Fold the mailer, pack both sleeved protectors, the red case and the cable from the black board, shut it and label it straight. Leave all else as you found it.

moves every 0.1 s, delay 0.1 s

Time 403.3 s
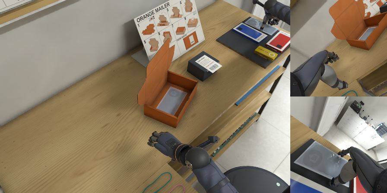C549 R683741601498600503573499568092t514493624i524600626m506599625r490540566l478539559e694680507 L519719378485597519561525424084t515503624i521404625m504404625r487403622l472404607e586690285

R500493500t501516502i500497501m500496500r500501498l501500498
R500485500t501523502i500493501m500492500r500500497
R501476500t500521502i500493502m500488501r500500497l501500497
R500471500t500520501i499492502m500486500r500500497
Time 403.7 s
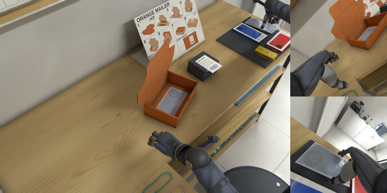C549 R683738601498600504574499568088t515497625i524600626m506600625r490540564l479539558e695679507 L519719378485597519561525424084t515503624i521404625m504404625r487403622l472404607e586690285

R500480500i499491502r500500497l500500498
R500493500r500500497l500500498
R500500499500500500500r500500497l500500498
R499500500
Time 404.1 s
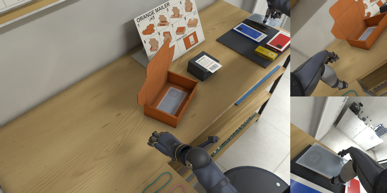C549 R683729601498600504574499568087t515497625i523599626m506599625r490540561l479540555e698676508 L519719378485597519561525424084t515503624i521404625m504404625r487403622l472404607e586690285

R500498500t499521501i500493501r500501498l500501498
R500485499e506491502
R497473497500498500500
R483475486500492500500r499501498l500501498
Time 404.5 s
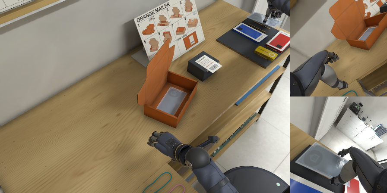C549 R683727601498600504574499568087t515497625i524599626m506599625r491541558l479540553e699675508 L519719378485597519561525424084t515503624i521404625m504404625r487403622l472404607e586690285

R468485472500486500500
R461493466501482499500
R459498465501481500500r500502499
R459500465500481500500
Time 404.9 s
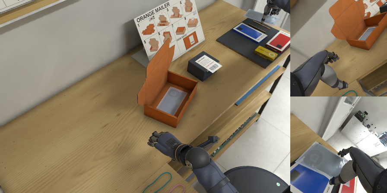C549 R671719591498600505560497580087t514497625i524599626m506599625r490541556l478541551e707675504 L519719378485597519561525424084t515503624i521404625m504404625r487403622l472404607e587690285

R459501465500481500500e509505491
R458501464501480500500e507503494
R458501464501480500500e504504495
R459501465500481500500e501503498
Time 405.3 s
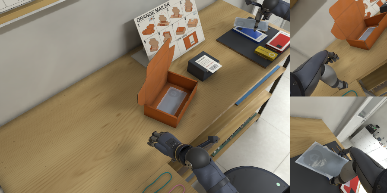C549 R653719576498600506534495594087t514497625i524599626m506599625r490543556l478541551e711678500 L519719378485597519561525424084t515503624i521404625m504404625r487403622l472404607e587690285

R459500465500481500500e499501500
R458500465500481500500e497501502
R458500465500481500500e494500504
R459500465500481500500e492500505
